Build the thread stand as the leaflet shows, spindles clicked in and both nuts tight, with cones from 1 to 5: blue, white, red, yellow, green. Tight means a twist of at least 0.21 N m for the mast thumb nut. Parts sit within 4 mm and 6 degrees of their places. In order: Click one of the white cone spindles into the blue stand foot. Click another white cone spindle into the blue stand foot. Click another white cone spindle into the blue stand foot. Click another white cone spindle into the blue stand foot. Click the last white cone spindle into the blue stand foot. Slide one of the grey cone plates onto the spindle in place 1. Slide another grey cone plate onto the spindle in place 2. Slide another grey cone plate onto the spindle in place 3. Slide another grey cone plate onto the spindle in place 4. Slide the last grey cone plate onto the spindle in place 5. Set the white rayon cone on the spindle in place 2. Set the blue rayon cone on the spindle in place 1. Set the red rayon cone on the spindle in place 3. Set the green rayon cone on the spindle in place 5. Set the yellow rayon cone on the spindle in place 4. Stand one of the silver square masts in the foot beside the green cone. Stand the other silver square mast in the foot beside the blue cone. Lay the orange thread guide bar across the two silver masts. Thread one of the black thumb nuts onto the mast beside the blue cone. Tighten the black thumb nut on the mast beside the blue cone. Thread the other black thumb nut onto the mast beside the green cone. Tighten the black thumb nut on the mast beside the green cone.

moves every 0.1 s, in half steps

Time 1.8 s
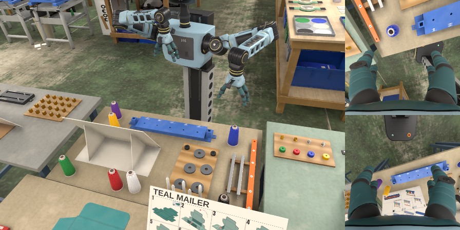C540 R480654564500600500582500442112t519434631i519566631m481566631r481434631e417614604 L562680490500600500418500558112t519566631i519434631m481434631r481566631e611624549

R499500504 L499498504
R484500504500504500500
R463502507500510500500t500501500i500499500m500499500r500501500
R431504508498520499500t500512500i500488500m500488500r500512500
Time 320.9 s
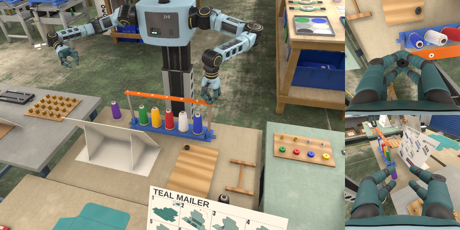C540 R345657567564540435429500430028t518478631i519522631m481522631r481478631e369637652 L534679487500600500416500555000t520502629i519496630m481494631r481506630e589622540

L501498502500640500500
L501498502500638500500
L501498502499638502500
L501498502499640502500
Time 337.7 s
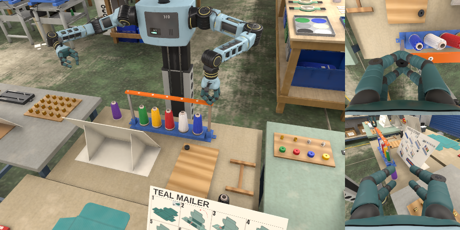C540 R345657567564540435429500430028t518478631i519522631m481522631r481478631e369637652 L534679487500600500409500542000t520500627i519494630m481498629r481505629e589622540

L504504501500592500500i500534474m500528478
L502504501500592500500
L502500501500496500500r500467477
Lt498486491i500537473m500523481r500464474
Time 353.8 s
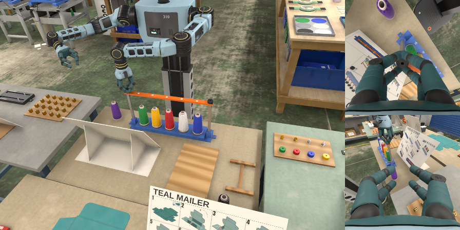C540 R345657567564540435429500430028t518478631i519522631m481522631r481478631e369637652 L426679521500600500591500541000t519501629i519495630m481493631r481505631e503621524

L504496501500538500500t499508501i500496500m500498499r500502499
L504494501500468500500t499513501i500490501m500492500r500508500
L504494501500412500500t499513502i500489502m500491501r500509501
L504496501500376500500t499511502i500490502m500491501r500509501e499512504
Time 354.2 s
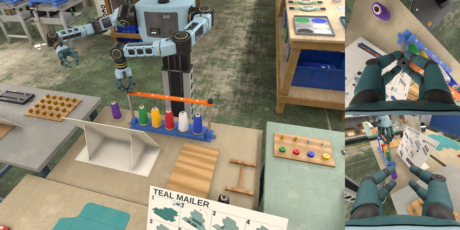C540 R344657567564540435429500430028t518478631i519522631m481522631r481478631e369637652 L426678521500600500591500542007t519512630i519488630m481488630r481511631e503621524

L504498501500364500500t500507501i500496501m500496501r500507501
L504500501500360500500t500501500i500499500m500499500r500503500
L503500503499360502500t500498500r500499500
L503500503499360502500
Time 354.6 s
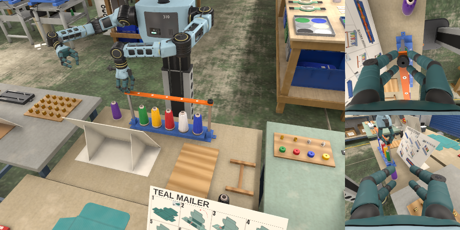C540 R345657567564540435429500430028t518478631i519522631m481522631r481478631e369637652 L426678521500600500530500595016t518517631i519484631m481484631r481517631e503623524

L504500501500362500500
L504498501500362500500
L504498501500362500500
L503498503500362500500
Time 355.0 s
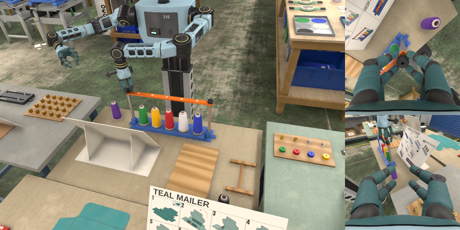C540 R345657567564540435429500430028t518478631i519522631m481522631r481478631e369637652 L426678521500600500450500587014t518515631i519485631m481484631r481515631e503624524

L503500503500362500500e497516505
L503500503500362500500
L501498502500360500500
L504498501500360500500
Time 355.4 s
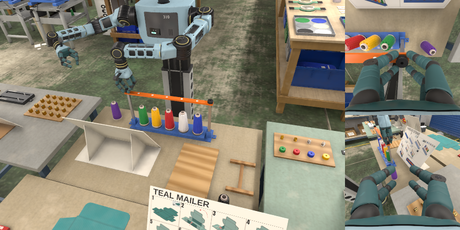C540 R345657567564540435429500430028t518478631i519522631m481522631r481478631e369637652 L426678521500600500402500521014t518515631i519485631m481484631r481515631e503627525

L504500501500360500500
L504500501500362500500
L502500501500362500500
L501498502500362500500e494518509
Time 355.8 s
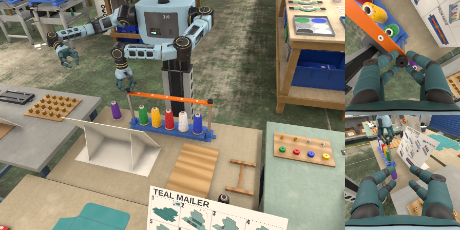C540 R345657567564540435429500430028t518478631i519522631m481522631r481478631e369637652 L426678521500600500419500442014t518515631i519485631m481484631r481515631e503628525

L503498503500362500500
L503498503500362500500
L504500501500360500500
L504500501500360500500
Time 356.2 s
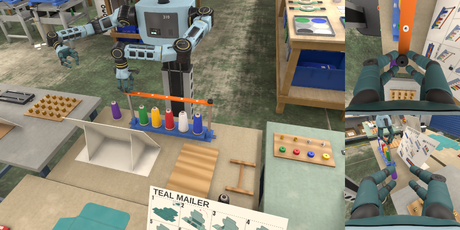C540 R345657567564540435429500430028t518478631i519522631m481522631r481478631e369638652 L426678521500600500488500401014t518515631i519485631m481484631r481515631e503631526

L504500501500360500500
L503498503500362500500
L501498502502362501500t500494500i500505500m500505500r500494500e490520514
L501498502502362501500
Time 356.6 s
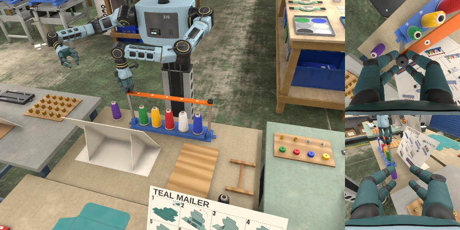C540 R345657567564540435429500430028t518478631i519522631m481522631r481478631e369638652 L426678521500600500565500424013t518514631i519485631m481485631r481514631e503634527

L504500501502368501500t500494500i500505500
L504500501500408500500t500494500i500505500m500505500r500494500
L504500501500452500500t500494500i500505500m500505500r500494500
Lt500499500i500505500m500499500
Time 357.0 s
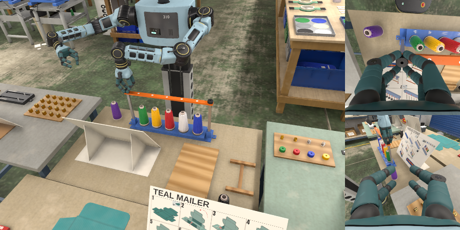C540 R345657567564540435429500430028t518478631i519522631m481522631r481478631e369637652 L426678521500600500597500475001t518508632i519491631m481489632r481508632e502637529

Lt500497499i500502499m500502499r500497499
Lt500493497i500508497m500509497r500492496
L501500502500508500500t500490495i500512494m500514494r500487493
L501498502500546500500t500489495i500514493m500516493r500486493
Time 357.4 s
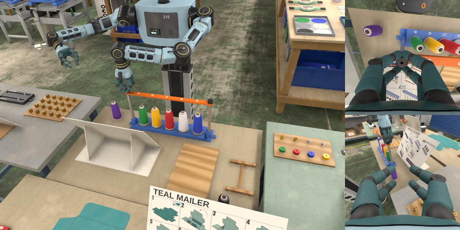C540 R345657567564540435429500430028t518478631i519522631m481522631r481478631e369637652 L426678521500600500597500476000t519505631i519492631m481492631r481505631e502637529

L504498501498590499500
L504498501498622499500m500512494
L504498501500636500500
L504498501500638500500
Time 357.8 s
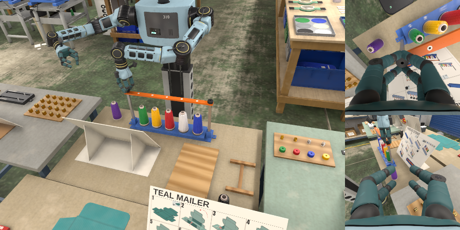C540 R345657567564540435429500430028t518478631i519522631m481522631r481478631e369637652 L426679521500600500565500424000t519501629i519495630m481493630r481505631e502634528

L504496501500638500500i500511495
L504496501500638500500
L504496501500638500500e499488498
L502498501500638500500
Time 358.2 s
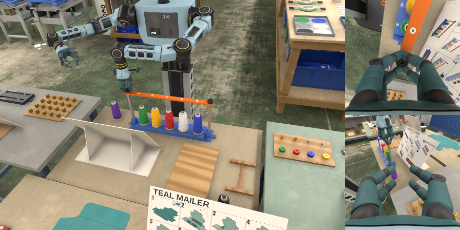C540 R344657567564540435429500430028t518478631i519522631m481522631r481478631e369637652 L426679521500600500488500401000t519501629i519495630m481493630r481505631e503631526

L501498502499638502500
L503496503500638500500
L504496501500638500500
L504496501500638500500
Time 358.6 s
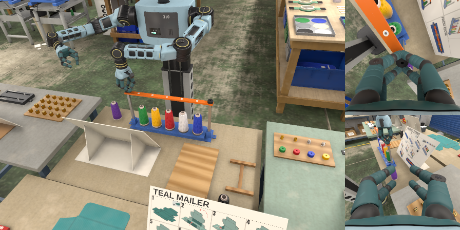C540 R345657567564540435429500430028t518478631i519522631m481522631r481478631e369637652 L426679521500600500419500442000t520501629i519494631m481493630r481505631e503629525

L504498501499638502500
L504498501499638502500
L504498501500638500500
L504498501500638500500
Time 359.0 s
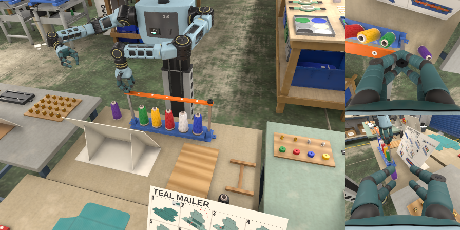C540 R345657567564540435429500430028t518478631i519522631m481522631r481478631e369637652 L426679521500600500402500520000t520501629i519494631m481493630r481505631e504626524

L503498503500638500500
L502496501499638502500e498494499
L501496502499638502500
L504496501500638500500
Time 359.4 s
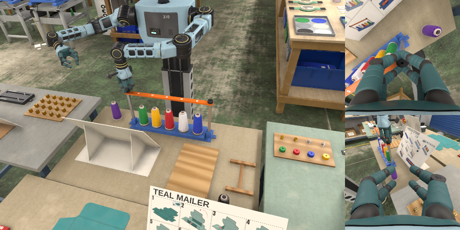C540 R344657567564540435429500430028t518478631i519522631m481522631r481478631e369637652 L426679521500600500448500586000t520501629i519494631m481493630r481505631e504624524

L504498501500638500500
L504498501500638500500
L503498503500638500500
L504496501499638502500
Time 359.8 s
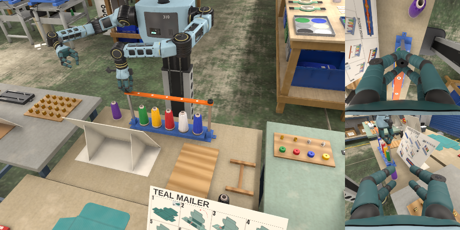C540 R345657567564540435429500430028t518478631i519522631m481522631r481478631e369637652 L426679521500600500528500596000t520501629i519494631m481493630r481505631e503623524

L502496501500638500500
L502496501500638500500
L501498502500632500500t499495498m500512495
L503498503500592500500t499500499i500507496m500507497r500492496
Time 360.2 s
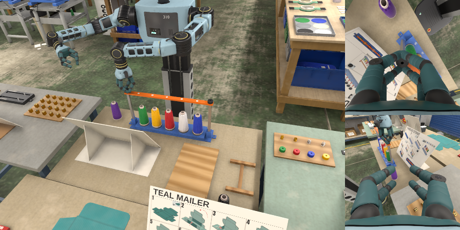C540 R345657567564540435429500430028t518478631i519522631m481522631r481478631e369637652 L426679521500600500589500545000t520501629i519494631m481493630r481505631e503621524

L503500503500540500500t499508501i500498499m500499499r500502499
L504500501500468500500t499513501i500491500m500493500r500509500
L504498501500412500500t499514502i500489501m500492501r500510500e497510503
L504498501500376500500t499512501i500489501m500492501r500510500
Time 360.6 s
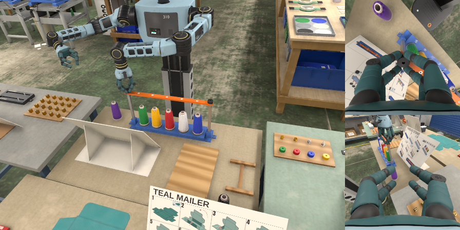C540 R344657567564540435429500430028t518478631i519522631m481522631r481478631e369637652 L426679521500600500589500546006t519511630i519489630m481488630r481511631e503621524

L503498503500364500500t499508501i500495501m500496501
L504500501500360500500t500502500i500499500r500502500
L503500503499360502500t500498500i500501500r500499500
L504500501499360502500
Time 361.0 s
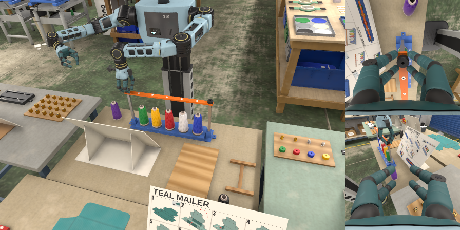C540 R345657567564540435429500430028t518478631i519522631m481522631r481478631e369637652 L426679521500600500526500597017t518517631i519484631m481484631r481517631e503623524

L503498503500362500500
L504498501500362500500t500499500e495514505
L501498502500362500500
L501498502500360500500
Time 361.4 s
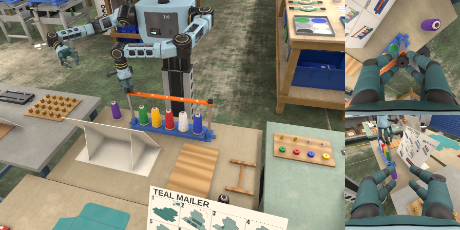C540 R345657567564540435429500430028t518478631i519522631m481522631r481478631e369637652 L426679521500600500446500584014t518515631i519485631m481484631r481515631e504625524

L503500503500360500500
L504500501500362500500
L504498501500362500500
L504498501500362500500
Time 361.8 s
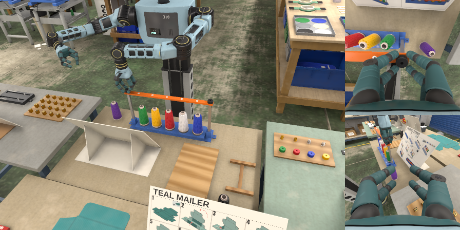C540 R345657567564540435429500430028t518478631i519522631m481522631r481478631e369637652 L426679521500600500401500517014t518515631i519485631m481484631r481515631e504626525

L503500503500360500500
L503500503500362500500e492518508
L502498501500362500500
L504498501500362500500
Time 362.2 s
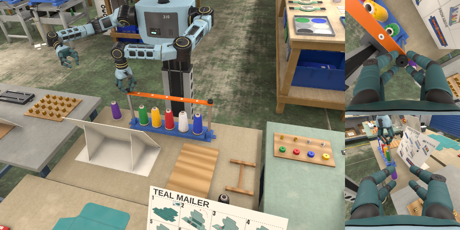C540 R345657567564540435429500430028t518478631i519522631m481522631r481478631e369637652 L426679521500600500421500439014t518515631i519485631m481484631r481515631e503629525

L504498501500360500500
L503500503500360500500
L503500503500360500500
L504500501500362500500
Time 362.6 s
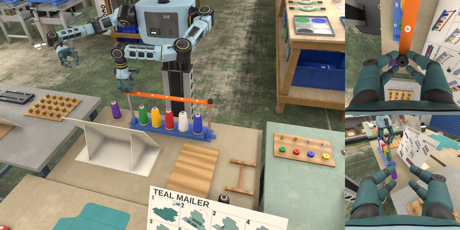C540 R345657567564540435429500430028t518478631i519522631m481522631r481478631e369637652 L426679521500600500493500400014t518515631i519485631m481484631r481515631e503631526

L502498501502362501500
L501498502502362501500e491520512
L503498503500362500500t500495500i500504500m500506499r500496500
L503500503500362500500
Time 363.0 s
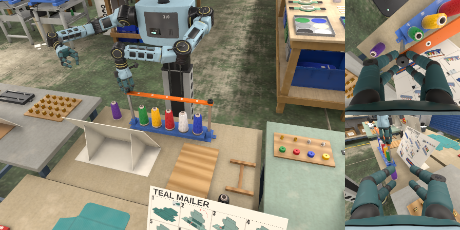C540 R345657567564540435429500430028t518478631i519522631m481522631r481478631e369637652 L426679521500600500569500427013t518514631i519485631m481485631r481515631e502634528

L504500501500368500500t500495500i500504500m500505500
L504500501500406500500t500495500i500504500m500504500r500496500
Lt500495500i500504500m500504500r500496500
Lt500501500i500504500m500502500
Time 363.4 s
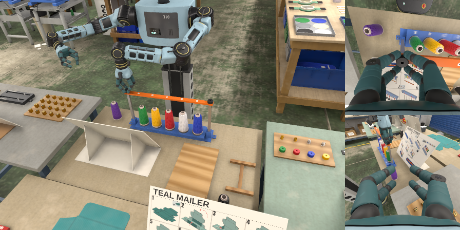C540 R345657567564540435429500430028t518478631i519522631m481522631r481478631e369637652 L427679521500600500598500480003t518509631i519490631m481490631r481510631e502637529

Lt500501500i500505500m500500499r500496500
Li500505500r500496500
L502498501500508500500i500505500r500495500
L502498501500542500500t500497499i500503499m500504499r500497499
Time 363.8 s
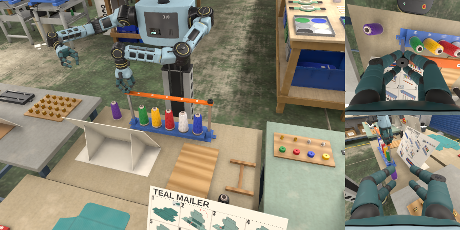C540 R345657567564540435429500430028t518478631i519522631m481522631r481478631e369637652 L426679521500600500598500480002t518510632i519492632m481489631r481508632e502637529

L501500502500584500500t500493497i500508496m500510497r500493496
L504500501500616500500t500490496i500512493m500514495r500488494
L504498501500628500500i500513493r500488493
L504498501500630500500m500511495r500488494
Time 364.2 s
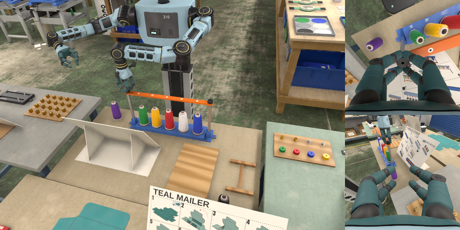C540 R344657567564540435429500430028t518478631i519522631m481522631r481478631e369637652 L426679521500600500571500429000t519507630i519494631m481494630r481507631e502634528

L504498501499630502500e499488496
L503498503500630500500
L503496503500630500500
L502496501500630500500
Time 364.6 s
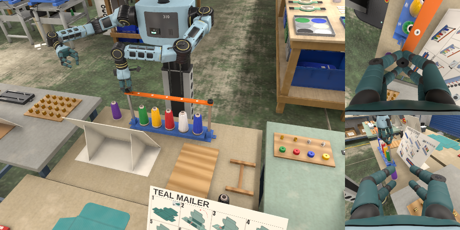C540 R345657567564540435429500430028t518478631i519522631m481522631r481478631e369637652 L426679521500600500501500400000t519507630i519494631m481494630r481507630e503632526

L502498501500630500500
L504498501500630500500
L504496501500630500500
L504496501499630502500
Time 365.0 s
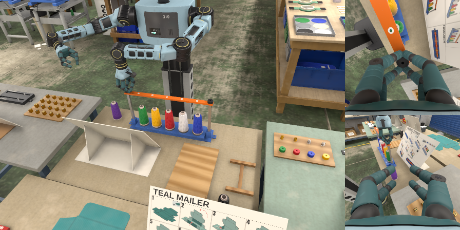C540 R344657567564540435429500430028t518478631i519522631m481522631r481478631e369637652 L426679521500600500430500428000t519507630i519494631m481494630r481507630e503629525

L504496501499630502500
L504498501499630502500
L503496503500630500500e496494501
L503496503500630500500
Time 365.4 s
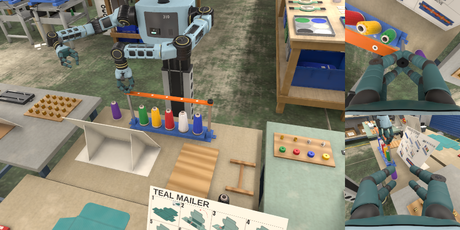C540 R345657567564540435429500430028t518478631i519522631m481522631r481478631e369637652 L426679521500600500400500498000t519507630i519494631m481494630r481507630e503626525

L503496503500630500500
L502498501499630502500
L502498501499630502500
L502496501499630502500
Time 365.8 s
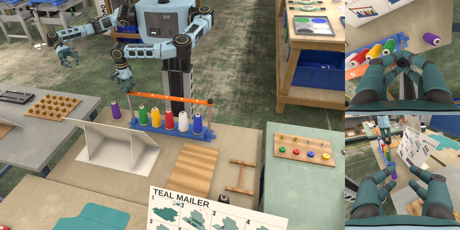C540 R345657567564540435429500430028t518478631i519522631m481522631r481478631e369637652 L426679521500600500427500569000t519507630i519494631m481494630r481507630e503625524

L504496501500630500500
L504496501500630500500
L503496503500630500500
L503496503499630502500
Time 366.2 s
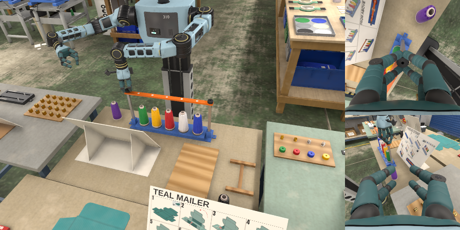C540 R344657567564540435429500430028t518478631i519522631m481522631r481478631e369637652 L426679521500600500497500600000t519507630i519494631m481494630r481507630e503623524

L504498501499630502500
L504498501500630500500
L504498501500630500500
L501496502500630500500
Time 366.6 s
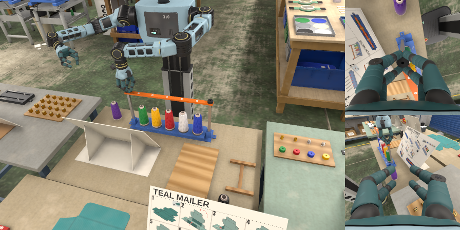C540 R345657567564540435429500430028t518478631i519522631m481522631r481478631e369637652 L427679521500600500568500573000t519507630i519494631m481494630r481507630e504622524

L502496501500622500500
L501496502500586500500t500497498i500507496m500506497r500493496
L503496503500536500500t500503500i500498499m500497500r500501499
L503496503500466500500t500508501i500492500m500492501r500507501e497508503
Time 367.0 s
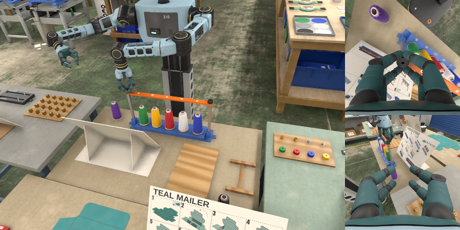C540 R345657567564540435429500430028t518478631i519522631m481522631r481478631e369637652 L426679521500600500596500527000t519508630i519493631m481494630r481508630e503621524

L504496501500412500500t499508501i500491501m500490502r500508501
L504498501500376500500t499507501i500491501m500491501r500508501
L504500501500364500500t500502500i500496500m500496500r500504500
L504500501500360500500i500499500m500499500r500501500
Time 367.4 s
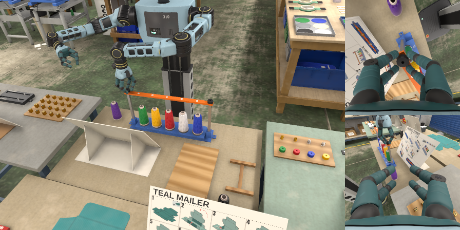C540 R345657567564540435429500430028t518478631i519522631m481522631r481478631e369637652 L426678521500600500564500577016t518516631i519484631m481484631r481516631e503622524

L504500501500362500500t500499500
L503498503500362500500
L503498503500362500500
L501498502499360502500e497514503
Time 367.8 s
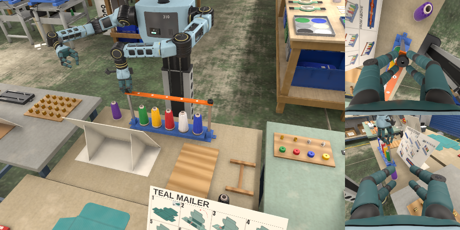C540 R345657567564540435429500430028t518478631i519522631m481522631r481478631e369637652 L426678521500600501486499599014t519515631i519485631m481485631r481515631e503623524

L502500501500360500500
L504500501500360500500
L504500501500362500500
L504498501498362499500
